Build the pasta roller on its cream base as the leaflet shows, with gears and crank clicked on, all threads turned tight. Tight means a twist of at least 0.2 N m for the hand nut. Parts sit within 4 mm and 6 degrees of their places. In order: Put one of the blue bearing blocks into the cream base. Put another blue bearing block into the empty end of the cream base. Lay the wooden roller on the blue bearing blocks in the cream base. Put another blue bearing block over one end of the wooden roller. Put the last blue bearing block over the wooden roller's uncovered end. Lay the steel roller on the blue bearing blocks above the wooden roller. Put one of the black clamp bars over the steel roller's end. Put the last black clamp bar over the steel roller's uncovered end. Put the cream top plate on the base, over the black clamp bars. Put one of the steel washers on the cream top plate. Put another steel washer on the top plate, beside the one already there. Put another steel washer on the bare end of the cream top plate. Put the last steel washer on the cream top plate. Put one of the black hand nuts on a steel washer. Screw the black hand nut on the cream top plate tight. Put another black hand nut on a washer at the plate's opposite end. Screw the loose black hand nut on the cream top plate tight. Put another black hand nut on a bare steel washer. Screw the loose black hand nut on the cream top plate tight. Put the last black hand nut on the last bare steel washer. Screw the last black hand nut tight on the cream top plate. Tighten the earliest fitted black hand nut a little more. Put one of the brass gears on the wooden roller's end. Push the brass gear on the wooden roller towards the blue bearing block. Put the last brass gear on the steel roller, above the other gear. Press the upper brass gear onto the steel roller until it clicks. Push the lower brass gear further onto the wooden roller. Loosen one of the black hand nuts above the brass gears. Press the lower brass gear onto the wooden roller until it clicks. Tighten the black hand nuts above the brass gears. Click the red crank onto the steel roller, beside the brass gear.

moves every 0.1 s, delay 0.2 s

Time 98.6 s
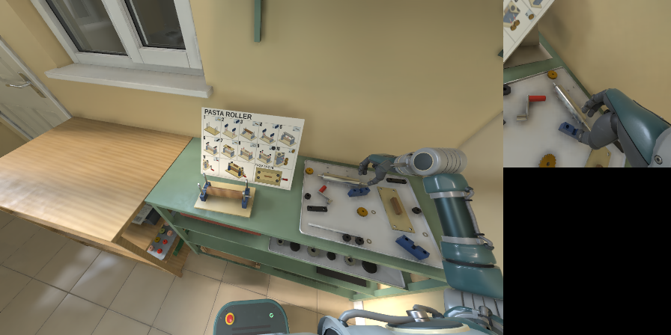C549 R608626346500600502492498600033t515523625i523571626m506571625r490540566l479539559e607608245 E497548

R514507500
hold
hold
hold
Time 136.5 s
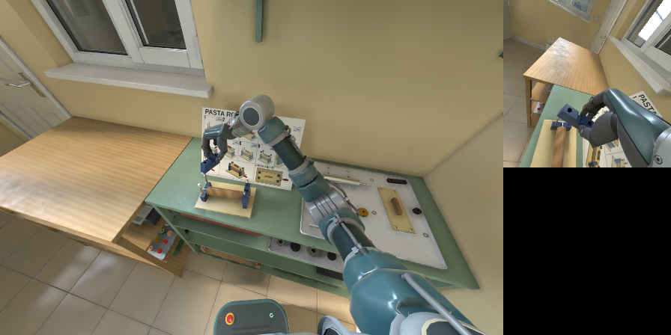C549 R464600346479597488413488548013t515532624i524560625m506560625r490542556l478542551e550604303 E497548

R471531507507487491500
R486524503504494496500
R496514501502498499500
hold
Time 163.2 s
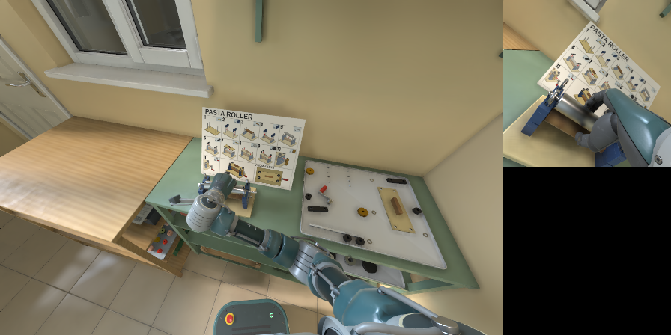C549 R471638341505593537518462591043t515518624i524576625m506576625r490541566l479539559e539631275 E497548

R499487496
R500482498
R500485500
R500493501
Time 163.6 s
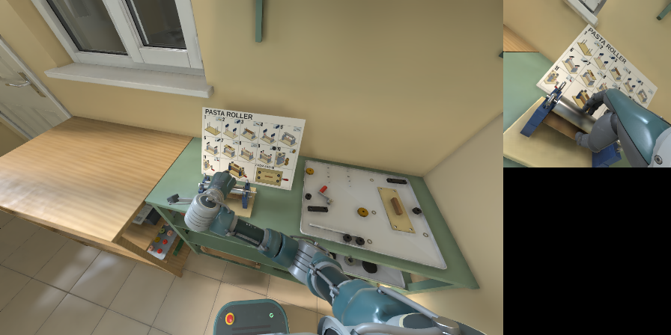C549 R471635340505593537518462591043t515518624i524576625m506576625r490541566l479539560e539631275 E497548

R500500502
R500501502e502498504
R500500501
R500500501
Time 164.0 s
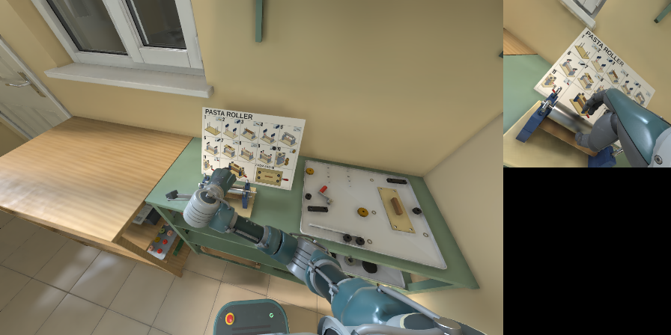C549 R472632341505593537518463591043t515517624i524576625m506576625r490541566l479539560e538630277 E497548

R499499501
R499497499
Rt500502500
hold
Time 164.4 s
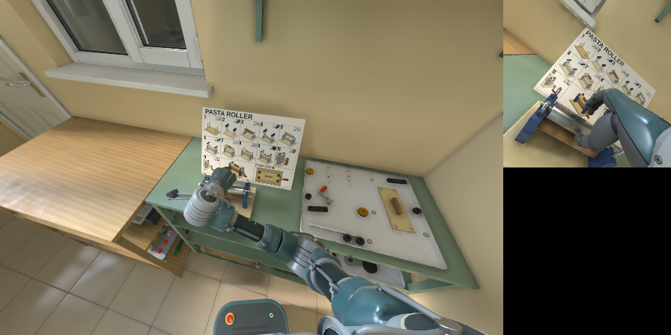C549 R472632342505593537518463591044t515516625i524576625m506576625r490541566l479539560e538630278 E497548

Rt499502500
Rt499502500
Rt500503499
hold
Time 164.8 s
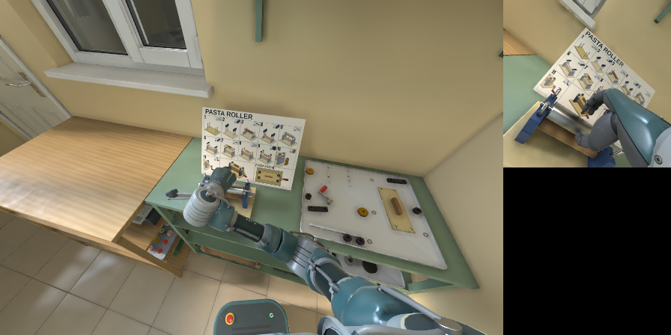C549 R472631341505593537518463591044t515517625i524576625m506576625r490541566l479539560e538630278 E497548

hold
hold
Rt500501500
hold
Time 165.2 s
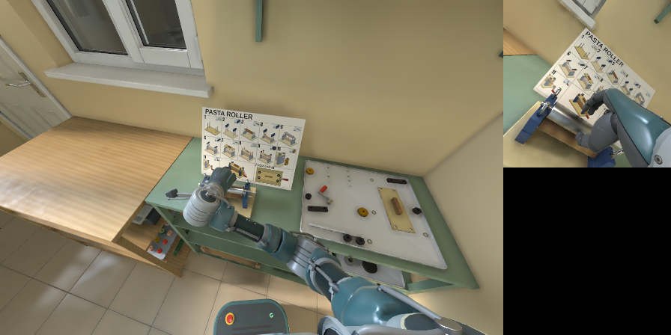C549 R472631341505593537518463591042t515518624i524576625m506576625r490541566l479539560e538630278 E497548

R500500501
R500500503
R500501503t500501501
R500501503
